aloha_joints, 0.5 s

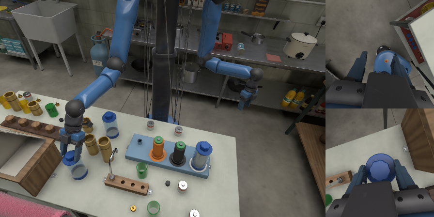R joints 29 25 68 1 -62 -1, 621 -509 171, 45 -23 -86, -46 -89 0, 62. L joints 43 -4 106 2 -98 -17, 341 451 151, 8 3 -100, 43 -90 0, 56. Torso joints 841. Base. Camera 1099 -192 925, -70 12 -70, 12 99 6
[0.753, -0.062, 1.852, 0.030, -1.707, -0.304, 0.59, 0.501, 0.428, 1.180, 0.012, -1.081, -0.022, 0.66, 0.841, 0.000, 0.000, 0.000]

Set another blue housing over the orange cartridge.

[0.752, -0.062, 1.852, 0.030, -1.707, -0.303, 0.59, 0.500, 0.430, 1.176, 0.009, -1.080, -0.020, 0.35, 0.840, 0.000, 0.000, 0.000]
